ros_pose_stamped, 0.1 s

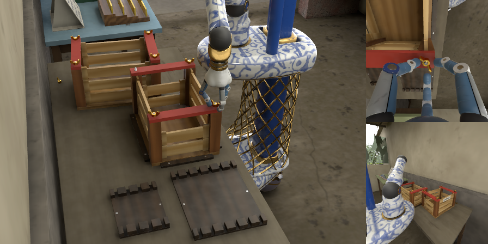R 310 514 1007, 0 -1 -100, -87 49 0, 33, tips 0 -24 147, 21 12 147, -22 13 146. Base. Camera 791 1824 1953, -21 -78 -59, -96 26 0
pose: {position: {x: 0.3100, y: 0.5140, z: 1.0066}, orientation: {x: 0.506, y: -0.863, z: 0.003, w: 0.001}}
gripper: {position: 0.0334}
thumb: {thumb_x: 0.0000, thumb_y: -0.0244, thumb_z: 0.1467}
index: {index_x: 0.0213, index_y: 0.0121, index_z: 0.1467}
middle: {middle_x: -0.0217, middle_y: 0.0130, middle_z: 0.1463}
base: {forward: 0.0000, left: 0.0000, turn_left: 0.000}

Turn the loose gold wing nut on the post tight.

pose: {position: {x: 0.3111, y: 0.5131, z: 1.0072}, orientation: {x: 0.506, y: -0.863, z: 0.003, w: 0.001}}
gripper: {position: 0.0268}
thumb: {thumb_x: 0.0000, thumb_y: -0.0210, thumb_z: 0.1468}
index: {index_x: 0.0181, index_y: 0.0108, index_z: 0.1467}
middle: {middle_x: -0.0188, middle_y: 0.0115, middle_z: 0.1463}
base: {forward: -0.0001, left: 0.0000, turn_left: 0.000}
